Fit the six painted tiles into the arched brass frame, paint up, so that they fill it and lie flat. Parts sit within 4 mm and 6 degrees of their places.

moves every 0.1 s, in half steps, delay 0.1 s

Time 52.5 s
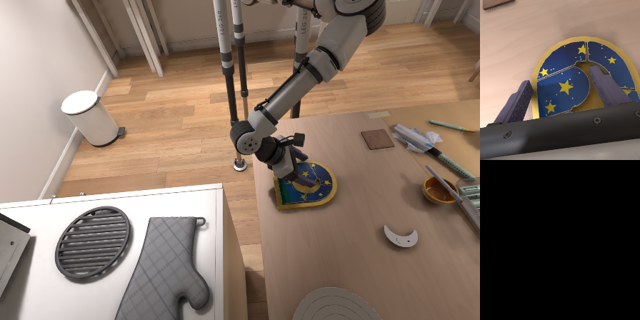C551 R536648357572569505506501400083e557558397

R531458465499504497500
R550456444499506497460
R562464426499506497500e501472503
R568474421501508496500
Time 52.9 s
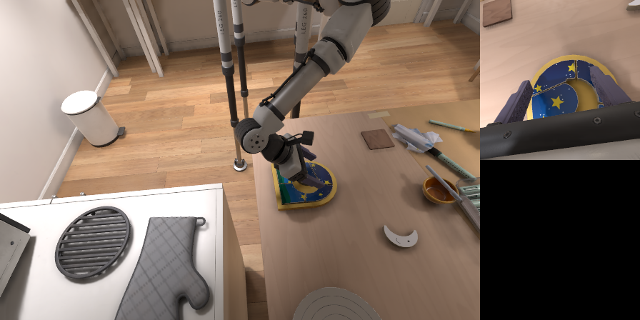C551 R541641351573569503504500400083e558554398

R570484419501508496500
R570490419501508496500
R571494417499508497500
R571500417498510496500
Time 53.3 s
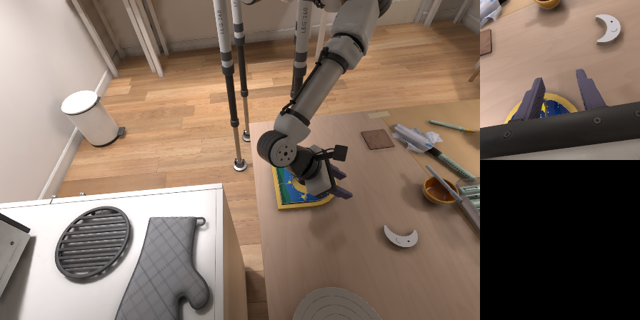C551 R556637335574567501500501400043e557552398

R571506417498510496500e480518484
R568510418499510494500
R565516419499510497500
R562522426499508497500
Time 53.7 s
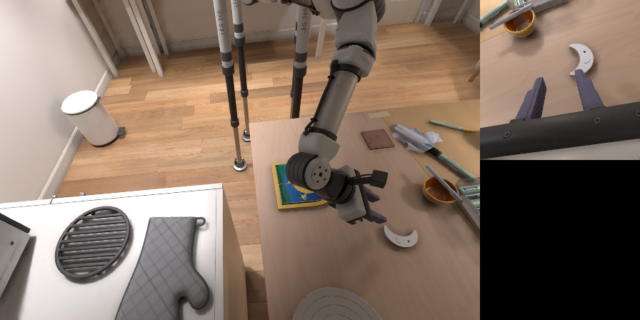C551 R570638319576565496494501400043e554556395

R547528445499506497500
R525528466
R510520485498504499500
hold
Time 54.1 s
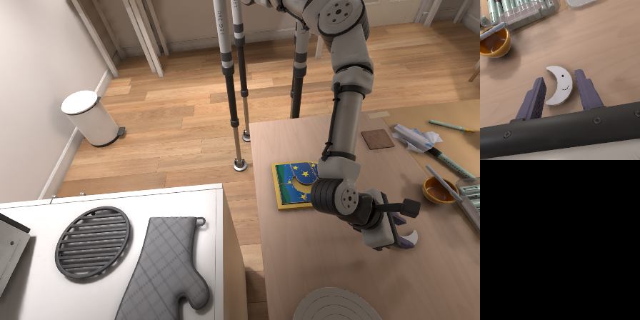C551 R580643308577564494491501400043e548566391

hold
hold
hold
R508510498
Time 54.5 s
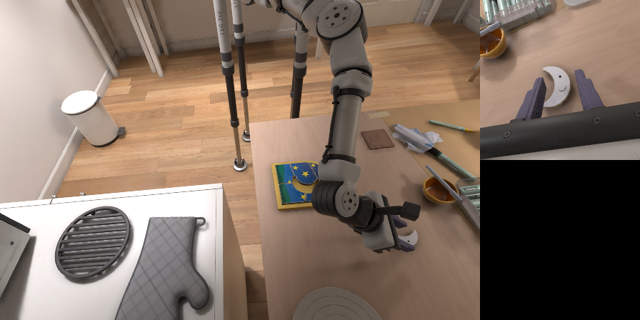C551 R580644307577564492489501401043e548566392

R517520500
R519528501500498500500e499530502
R514526500e501532506
R507520500
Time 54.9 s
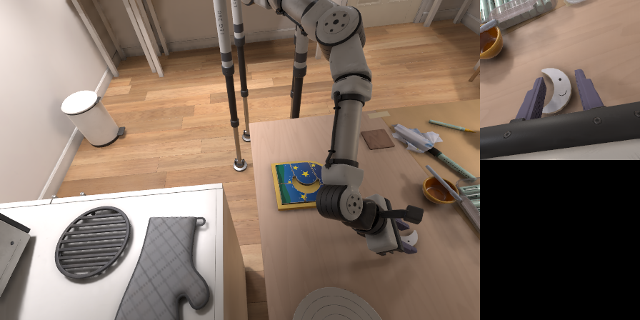C551 R583648307577564493490501400043e548571392

R504512501
hold
hold
R500500500500500500474
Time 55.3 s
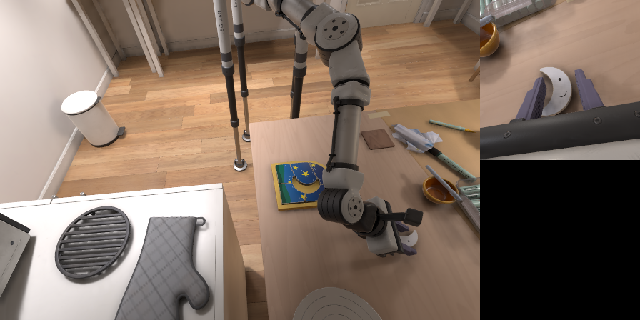C551 R584650307577564493490501400043e548573392

hold
hold
hold
hold
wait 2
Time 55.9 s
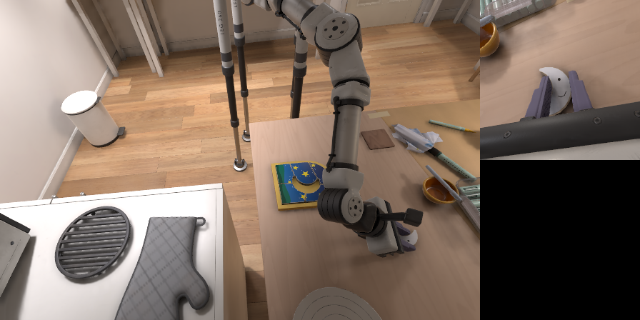C551 R584650307577564493490501400026e548573392

hold
R495482504500500500490
R485462512
R460446531
R435448550
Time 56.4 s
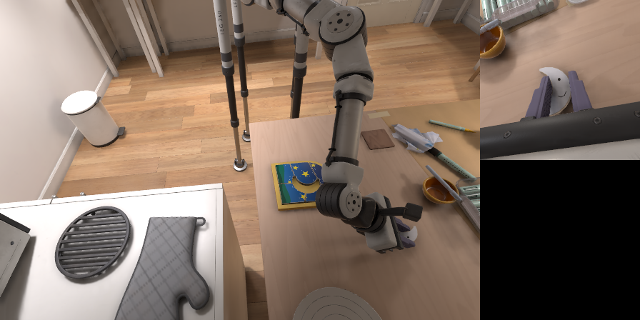C551 R580644310577564493490500400025e552567394

R417458562
R411472567e513452509
R407484570
R404492573
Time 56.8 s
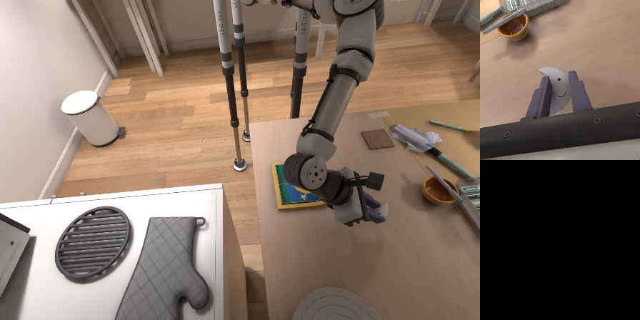C551 R565637321577563492490500401025e556559396

R404500573
R404508573500496500500e488498492
R406518571e483506489
R412524566e479514485
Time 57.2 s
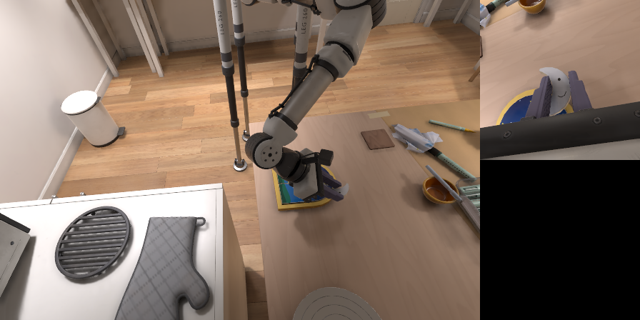C551 R546637335577563493491500400025e556556397

R433530549
R457530531
R480522515
hold
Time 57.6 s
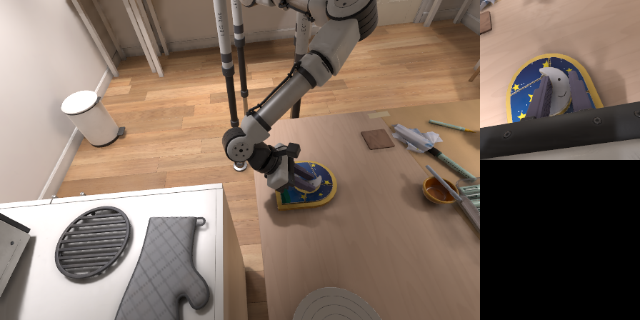C551 R534643344577563494492500400025e552561394

hold
R501500498502500501500
hold
hold
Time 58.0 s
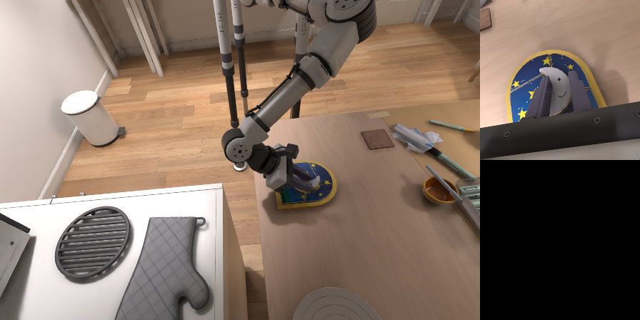C551 R534643344577564494492501400025e552561394

hold
R502502501494500508500
R503506502490500515500
R503510502491500513500
R501512503
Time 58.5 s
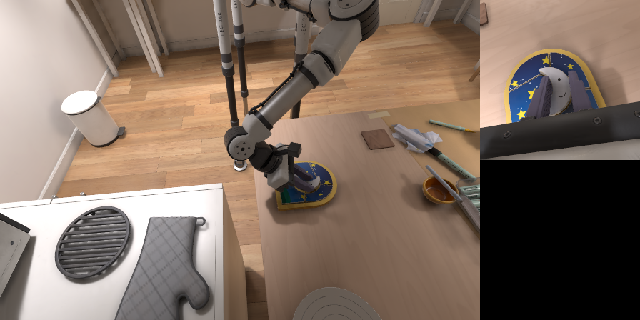C551 R534644344574567492492497400025e555561395

R499512502
R500510500
R500508500
R500506500
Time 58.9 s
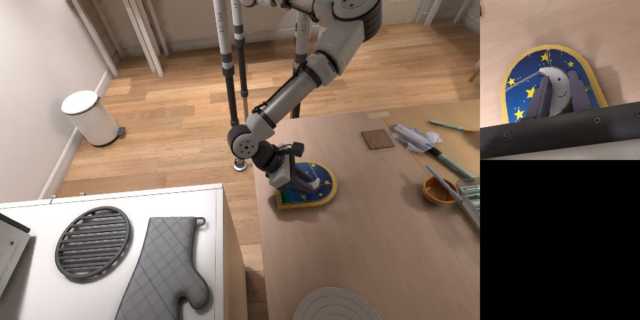C551 R535646344572569491492495400025e556562396

hold
hold
R500500500500500500510
R500500500500500500508
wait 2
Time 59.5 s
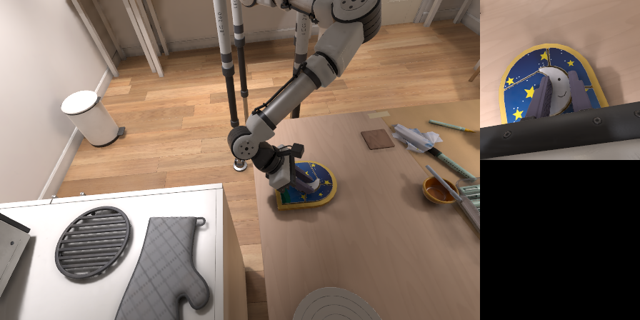C551 R535647344572569491492495400025e556562396

hold
hold
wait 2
R497488501
R490470500
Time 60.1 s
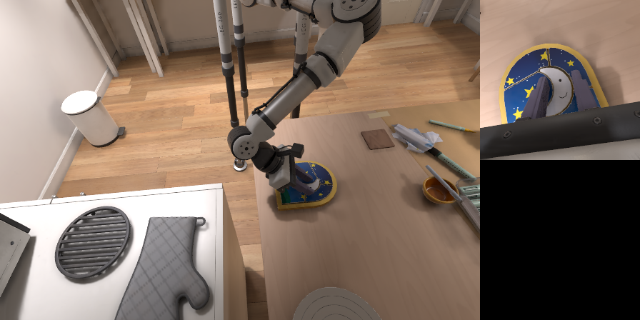C551 R534646344572569491492495400033e556562396

R477444501e492460497
R466428504500500500540e475430490
R453416505500500500540e471424490
R449414507500500500540e461418490
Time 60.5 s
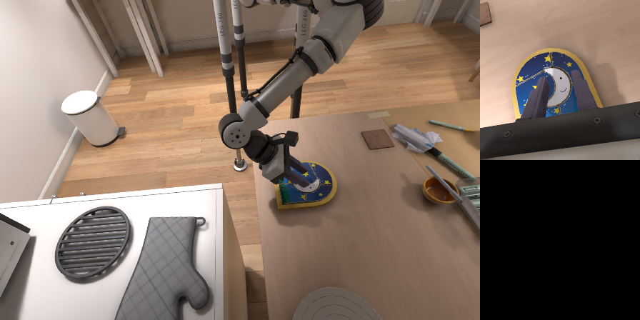C551 R530635345572569491492495400033e554555395

R448418506502500501540e461428493
R452424503500500500540e466444496
R462442503500500500540e479468498
R473462504500500500540
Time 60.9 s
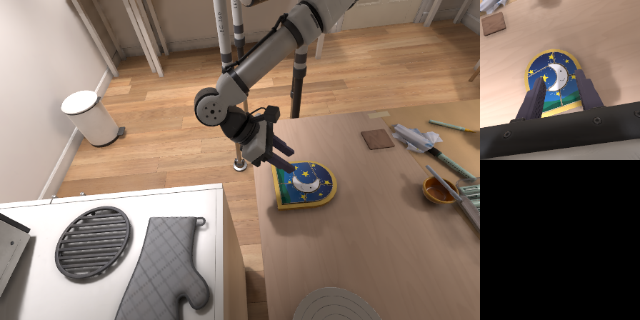C551 R519619345572569490491495401050e547540394

R489482502501498498533
hold
R501500498500500500500
R500500500
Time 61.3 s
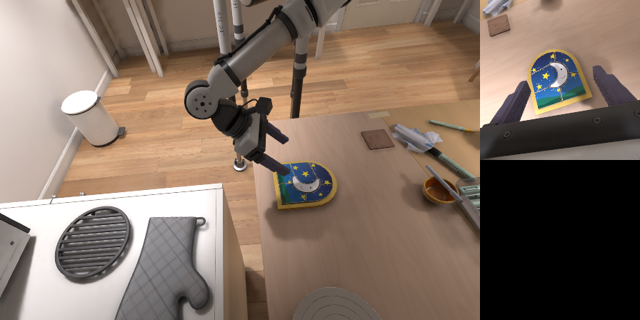C551 R517616346572569491492495400090e545538394

hold
hold
hold
hold
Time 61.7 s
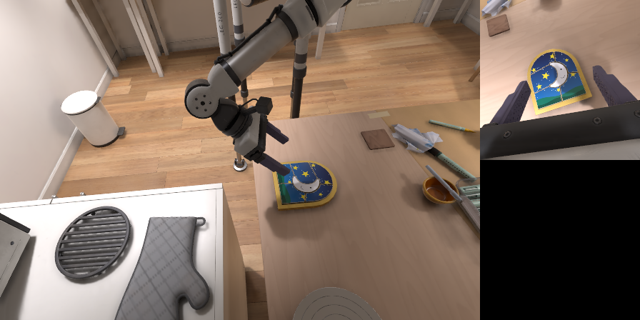C551 R517616346572569490491495400090e545538394

hold
hold
hold
hold
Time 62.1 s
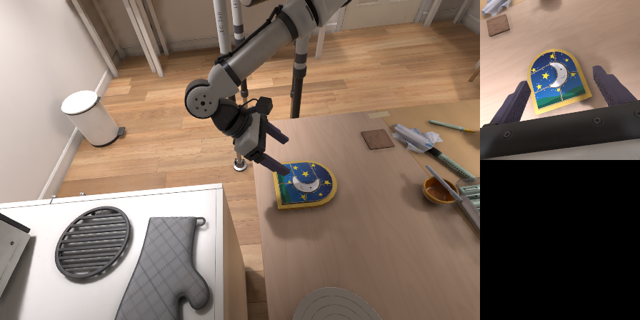C551 R517616346572569491491495400090e545538394

hold
hold
hold
hold
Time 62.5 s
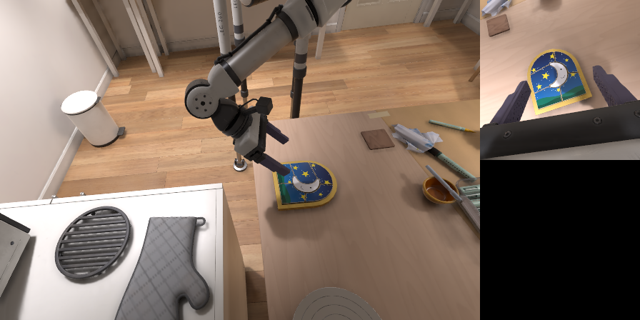C551 R517616346572569491491495400090e545538394

done
